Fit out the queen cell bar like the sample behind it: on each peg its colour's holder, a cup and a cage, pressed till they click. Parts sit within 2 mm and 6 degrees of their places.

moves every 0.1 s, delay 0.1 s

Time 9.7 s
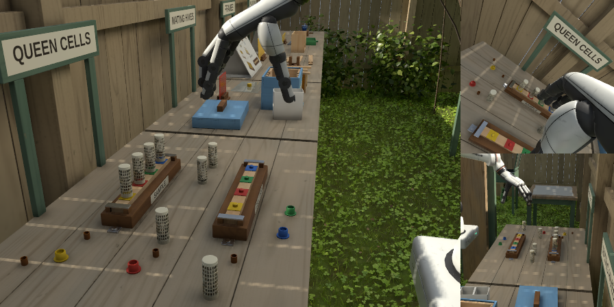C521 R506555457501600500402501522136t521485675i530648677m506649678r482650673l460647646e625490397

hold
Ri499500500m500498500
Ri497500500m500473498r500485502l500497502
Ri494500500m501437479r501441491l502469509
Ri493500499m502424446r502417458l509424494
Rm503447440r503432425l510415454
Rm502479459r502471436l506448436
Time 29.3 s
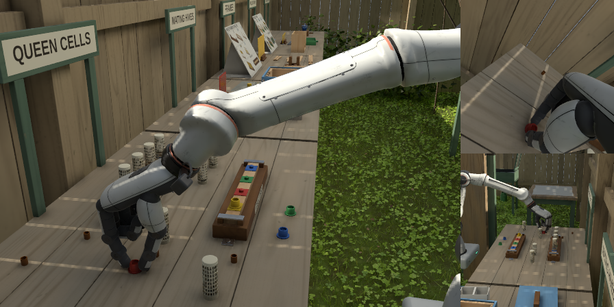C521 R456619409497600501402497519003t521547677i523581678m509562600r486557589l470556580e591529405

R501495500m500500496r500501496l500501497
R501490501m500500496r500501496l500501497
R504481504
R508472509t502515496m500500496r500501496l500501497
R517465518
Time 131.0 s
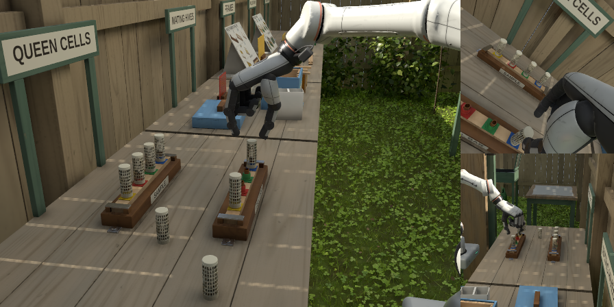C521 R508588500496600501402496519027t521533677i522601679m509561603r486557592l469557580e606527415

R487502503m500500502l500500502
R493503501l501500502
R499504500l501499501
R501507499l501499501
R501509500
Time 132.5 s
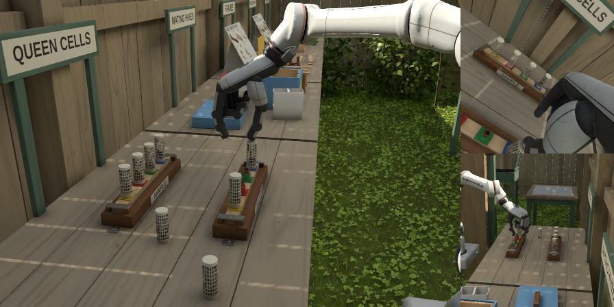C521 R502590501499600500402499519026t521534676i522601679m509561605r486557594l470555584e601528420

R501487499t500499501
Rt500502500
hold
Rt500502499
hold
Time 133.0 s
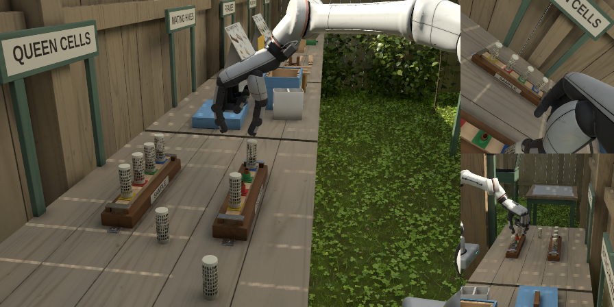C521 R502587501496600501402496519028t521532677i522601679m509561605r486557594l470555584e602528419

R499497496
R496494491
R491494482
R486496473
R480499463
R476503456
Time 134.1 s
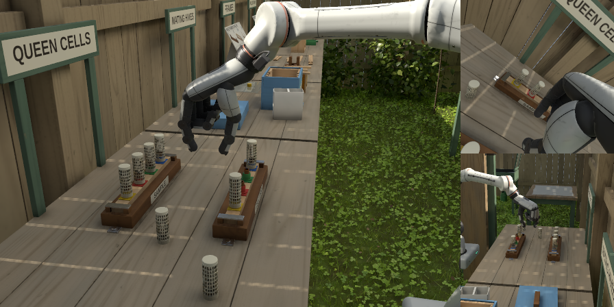C521 R483589466497600501402497519027t521532677i522601679m509561605r486557594l470555584e606526409

R475511453
R475511453
R476511454
R479510460
R484508471
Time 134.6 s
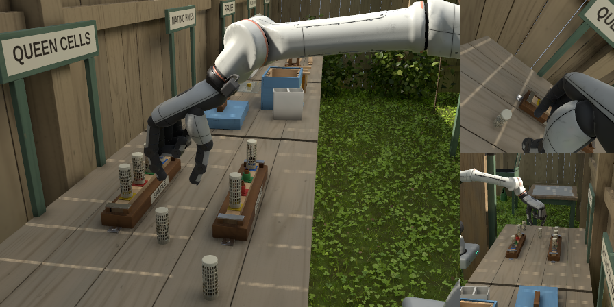C521 R471595443497600502402497519027t521532677i522601679m509561605r486557594l470555584e604526408

R490505480
R494503488
R498500494
hold
hold
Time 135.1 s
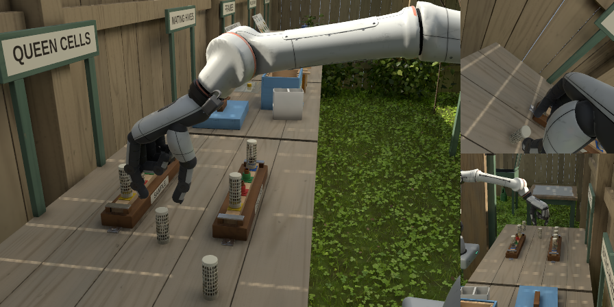C521 R465598433497600502402497519027t521532677i522601679m509561605r486557594l470555584e601527407

hold
hold
hold
R501499501
hold
R501499501
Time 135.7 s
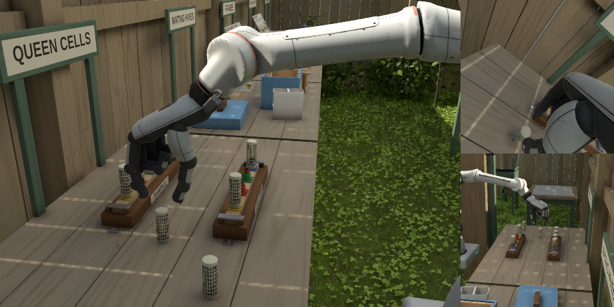C521 R465597433497600501402497519027t521532677i522601679m509561605r486557594l470555584e601527407

hold
hold
R501507500t500503500i500495500
R501515500t500505500i500493500
R501519500t500505500i500493499
R501517500t500505500i500493499
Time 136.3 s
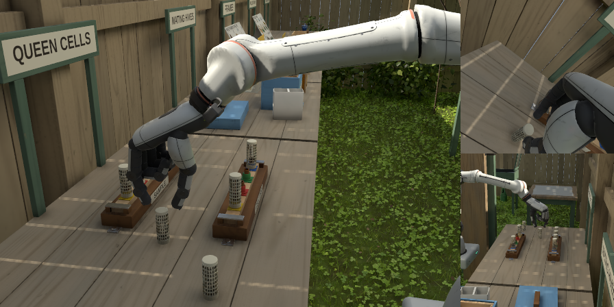C521 R465602433497600501402497519021t521536677i522596679m509561605r486557594l470555584e601527407

R501514500t500504500i500494500
R501509500t500504500
R501505500t500505500i500495500
R501502500t500505500i500494500
R501501500t500505500i500494500
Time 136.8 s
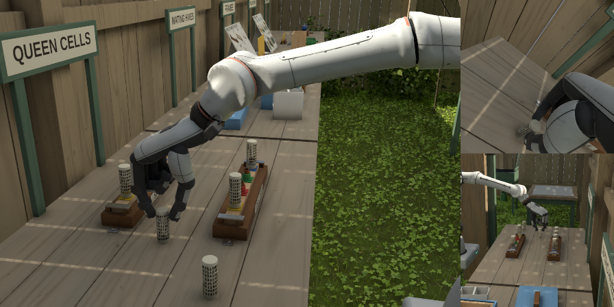C521 R465608433497600501402497519010t521543677i522588678m509561605r486557594l470555584e600527408

Rt500501499i500498499
Rt500505499i501495498m500500498r500501498l500500499
Rt500506498i501494498m500499495r500500496l501500496
Rt501507498i501494498m500499495r500500496
Rm500500495r500500496l501501496
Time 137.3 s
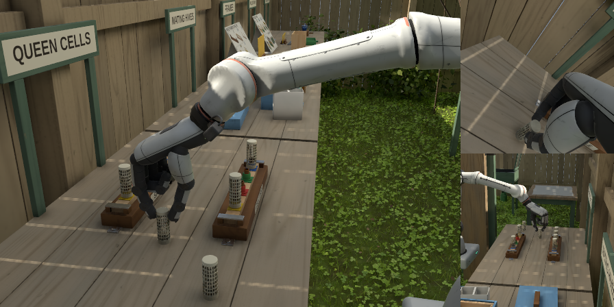C521 R465608433497600501402497519008t521544677i522586678m509561602r486557591l470556582e600527408

Rm500500495r500500496l501501496
Rr500501496
Rm500500496r500501496l500501497
R501495500m500500496r500501496l500501497
R502491501
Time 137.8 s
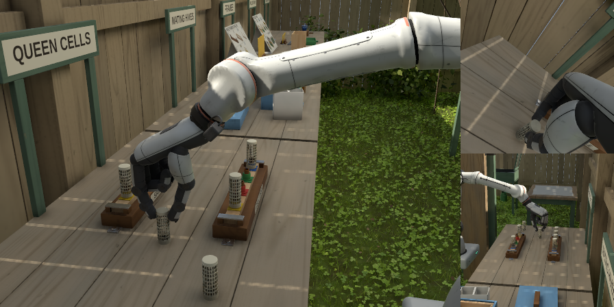C521 R465607433497600501402497519008t521544676i522585678m509562595r486558584l470557576e600527408

R507483506m500501497r499502498l500501498
R514476512
R525471520
R534471528
R541473534
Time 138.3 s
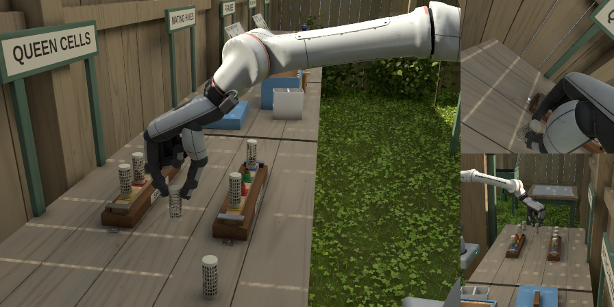C521 R473597439496600501402496519009t521544676i522586678m509563592r486559582l469558574e606526407

R544476536
R546480538
R545485538
R538491532500500499500
R531497525
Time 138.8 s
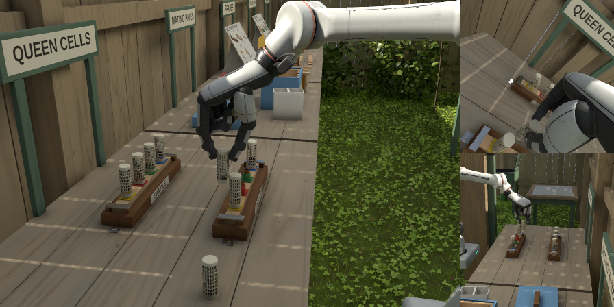C521 R496586459495600501402495519009t521544676i522586678m509563592r486559582l469558574e619526401

R521502518
R513503511
R506502505
hold
hold
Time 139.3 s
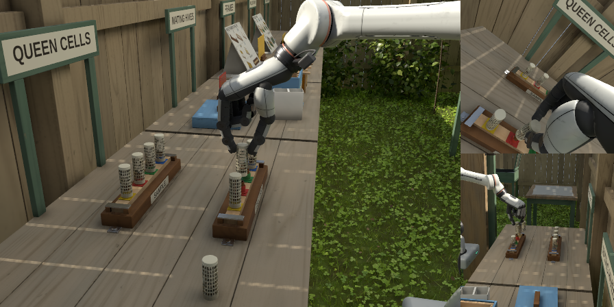C521 R504586466496600501402496519009t521544676i522586678m509563592r486559582l469558574e620526399

hold
hold
R500506501500500499500
R499512502500500498500
R499514501
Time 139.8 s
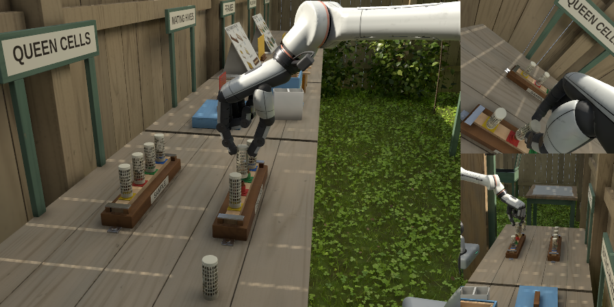C521 R504588466497600501402497519009t521544676i522586678m509563592r486559582l469558574e620526399

R500512500
R500510500
R500508500
R501508499
R502507498
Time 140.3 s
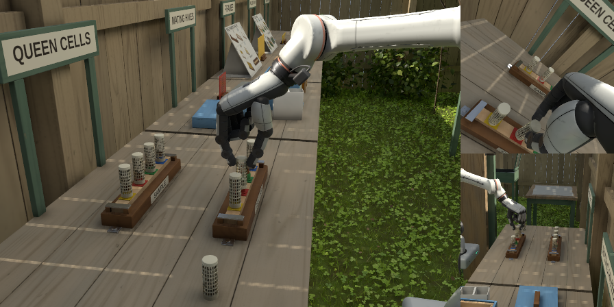C521 R504594466498600501402498519009t521544676i522586678m509563592r486559582l469558574e619526400

R501505499
R501504500
hold
hold
R501495500
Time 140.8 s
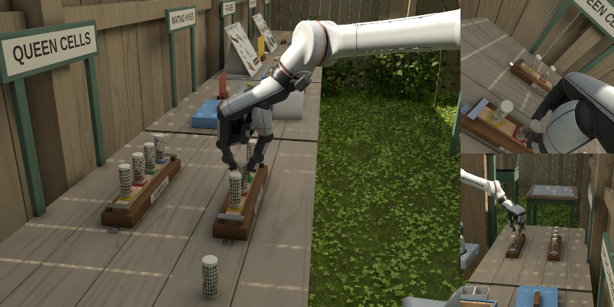C521 R504596466498600501402497519008t521544676i522586678m509563592r486559582l469558574e620526400

R501488501
R503482510
R504481522
R506489532
R507498535
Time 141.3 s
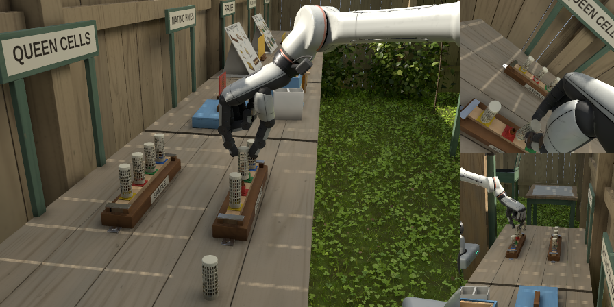C521 R505589474498600501402498519009t521544676i522586678m509563592r486559582l469558574e616526402

R506501529
R504501520
R502505509
R501509502
R500510499
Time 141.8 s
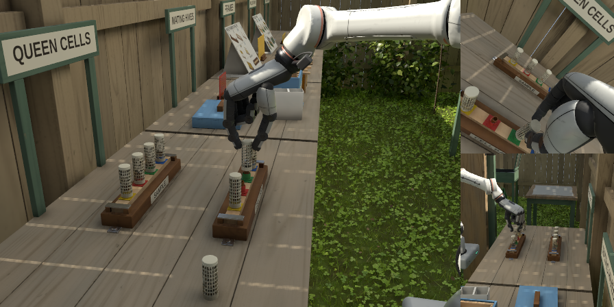C521 R507592483498600500402498519009t521544676i522586678m509563592r486559582l469558574e612526406

R501509499
R501507498
R501507498t502506499m500501499r500501499
R501506499
R501504500
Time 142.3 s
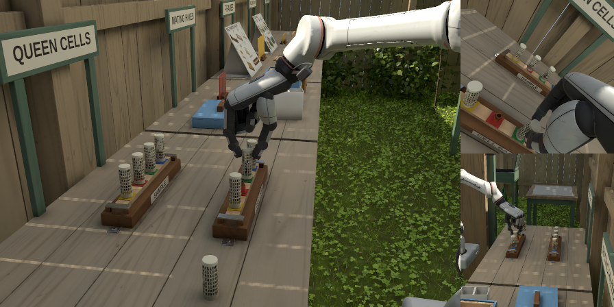C521 R507596483498600501402498519009t522544676i522586678m509564591r486560581l469558574e612526406

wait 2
Rt501505499i500496499
R501500499t500502500i500498500
Rt500499500i500501500
Rt500499500i500501500
Rt500498500i500502500
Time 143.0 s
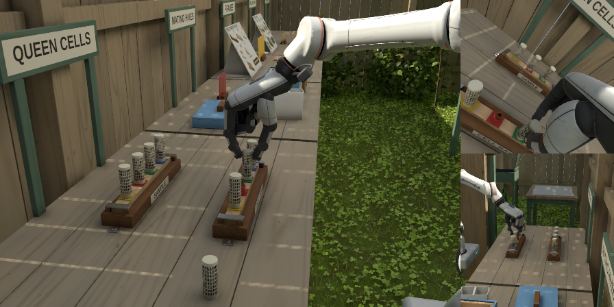C521 R507596483498600501402498519011t522543677i522587678m509564591r486560581l469558574e613526405

R500499500t500497500i499502500
R500492500500500501500t500494500i499507500m500499502r500499502l500499502
R501484500t500491500i500511500m500499507
R499481500500500501500i500510500m500500506r500496505l501498507
R495483501m499500506r500498508
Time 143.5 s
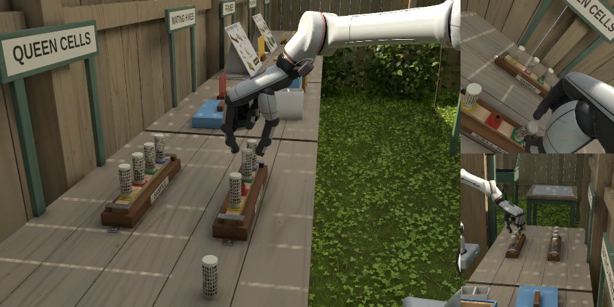C521 R507591483496600501402496519025t522534677i522598678m509563597r486558584l469557577e613526405

R488489502m499501505l500500505
R482494503m500500503r500501505l500500502
R482499504m500500503r500500503l500500502
R487502503m500500503r500500503l501500502
R494504501l501500502
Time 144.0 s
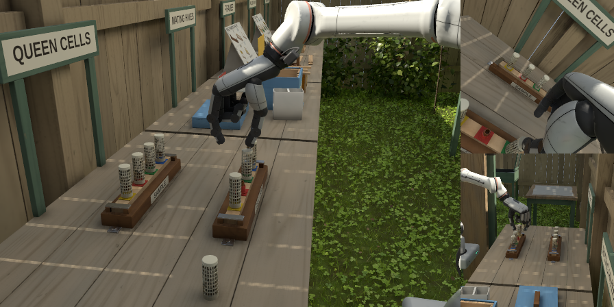C521 R499589484497600500402497519028t522533677i522601678m509563603r486557593l469556583e608526410

R498505500m500500502l501499501
R501507500m500499502l500499501
R501509500
R501513500
R500516500t499499501
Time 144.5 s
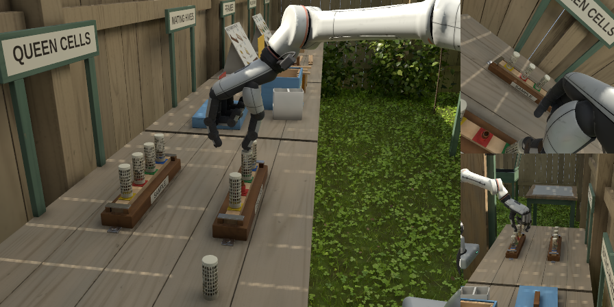C521 R499590485497600501402497519026t522534676i522601678m509562605r486557594l470555584e608526410

R500520500
R500524500t499498501
Rt499497501
R499523501t499496502
R498513501t499495502
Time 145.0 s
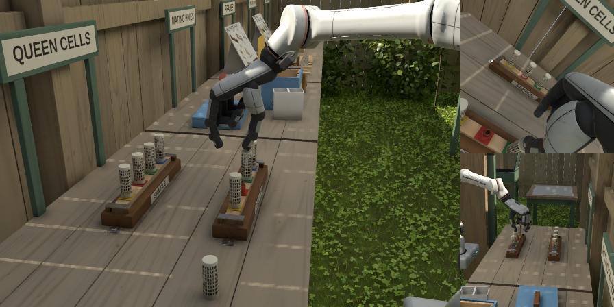C521 R499591484499600500402499520024t521536675i522601678m509562605r486557594l470555585e607526411

R499503500t499494502
R499494500t499494502
R500488500
R501488500t500499500
Rt501502499
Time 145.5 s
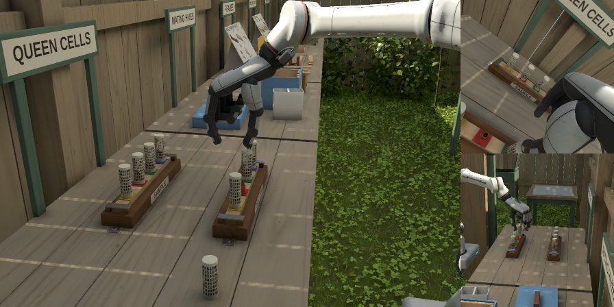C521 R499587485497600500402497519030t520530678i522601678m509562605r486557594l470555585e608526410

R501499500t501503499
hold
R500499499
R500496496
R500492491
R499490481
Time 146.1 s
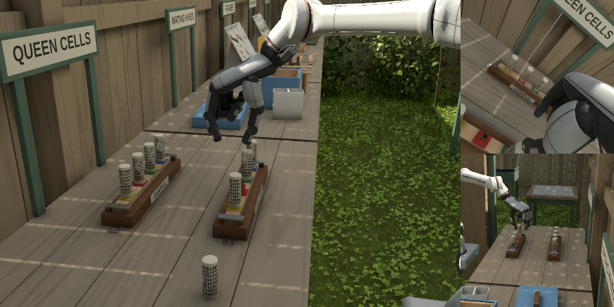C521 R499586484497600501402496519027t521532677i522601678m509562605r486557594l470555585e609526409

R498490470
R496495457
R495499447
R495503443
R495505443
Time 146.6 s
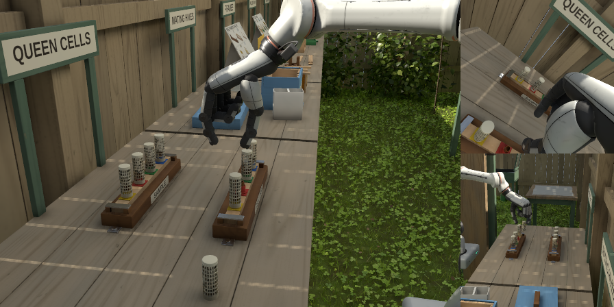C521 R497583462497600501402496519027t521532677i522601678m509562605r486557594l470555585e619526401

R495508445
R495509444
R495510444
R495511445
R495512445
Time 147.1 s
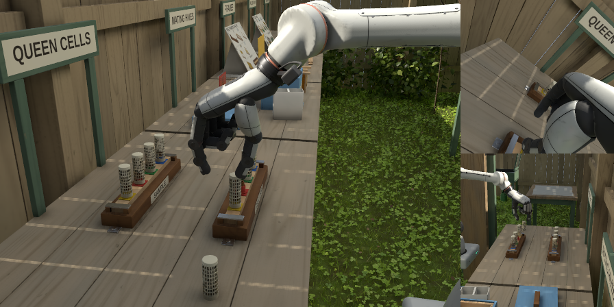C521 R494588432497600502402497520027t521532677i522601678m509562605r486557594l470555585e630527400

R495512446
R495512445
R495512446
R496510456
R496509464
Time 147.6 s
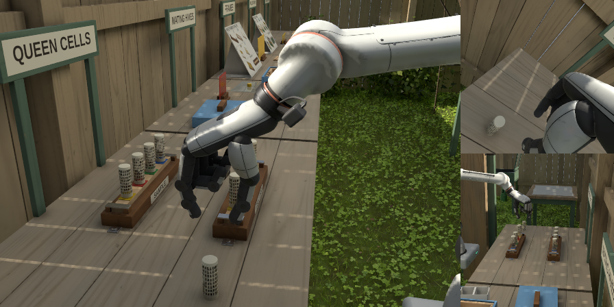C521 R492594405497600503402496520027t521532677i522601678m509562605r486557594l470555585e631528405

R498506476
R499503486
R500500494
hold
hold
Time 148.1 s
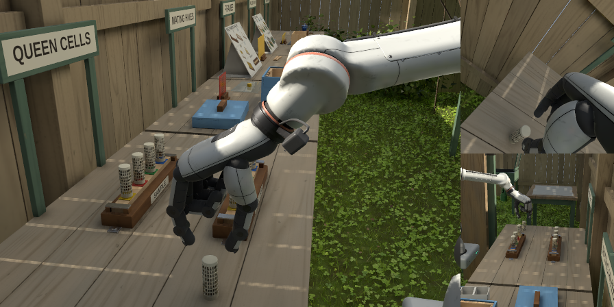C521 R491597392497600502402496519027t521532677i522601678m509562605r486557594l470555585e628527407

hold
hold
R500508501t500503500i500497500
R500516501t500505500i500495500
R501519500t500505500
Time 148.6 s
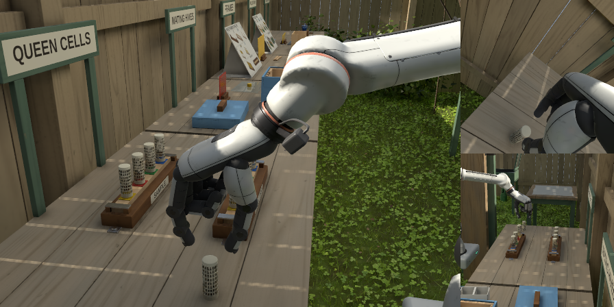C521 R490600392497600501402497519025t521534677i522599678m509562605r486557594l470555585e628527407

R501516500t500505500i499495500
R500514500t500505500i500495500
R500510501t500505500i500494500
R501506501t500505500i500494500
R501503501t500505500i500494500
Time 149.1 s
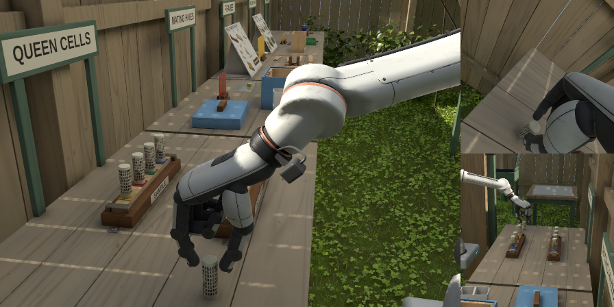C521 R490607392497600501402497519014t522541677i522592678m509562605r486557594l470555585e627527407

R500500500500500501500t499505500i500494500
Rt500501499i500498499
Rt501504498i501495498m500500499r500500498l501500499
R501500501t501507498i501493498m500499495r500500496l501501496
Rr500500496
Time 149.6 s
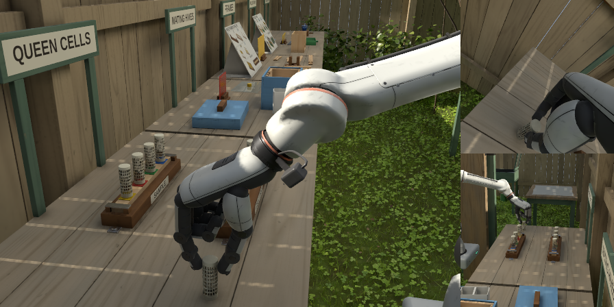C521 R490608392496600501402496519009t521544677i522587678m509562605r486557594l470555584e627527407

Rm500500495r500500496l501501496
Rm500500495r500500496l500501497
Rr500500496l500501497
Rm500500496r500501496l500501497
R500496501m500500496r500501496l500501497
